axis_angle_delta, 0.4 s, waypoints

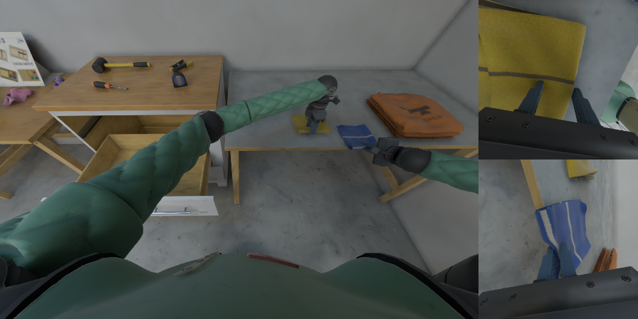R 620 -584 819, 82 6 -57, 57 1 82, 8. L 745 -365 819, -7 -5 -100, -100 -1 7, 50. Base. Head 0 53. Camera 135 -9 1370, 60 1 -80, 0 -100 -1

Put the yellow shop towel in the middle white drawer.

right position: 0.0 0.0 0.0; rotation: 0.26 -0.95 -0.14 0.7; gripper: 0.4
left position: 1.0 0.0 0.0
base: 0.0 0.0 0.0
head: -0.1 0.0
